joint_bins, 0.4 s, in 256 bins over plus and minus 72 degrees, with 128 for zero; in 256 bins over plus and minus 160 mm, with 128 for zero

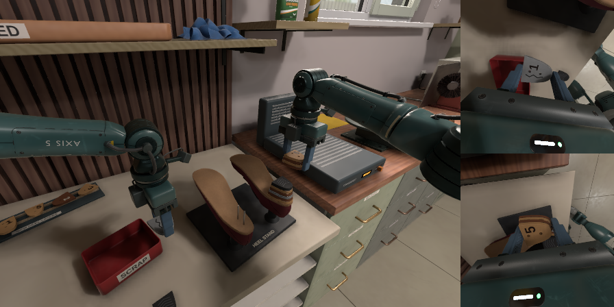R joints 96 20 -85 50 90 -99 -97, 611 -182 1008, -1 0 -100, -79 -61 0, 55. L joints 112 37 -115 103 -75 75 9, 454 156 944, 0 0 -100, -78 -62 1, 57. Torso joints 363. Base. Head 0 30. Camera 120 0 1316, 87 0 -50, 0 -100 0

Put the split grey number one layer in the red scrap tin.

128 128 128 128 128 128 128 114 126 148 118 131 119 122 112 115 128 128 128 128 128 128
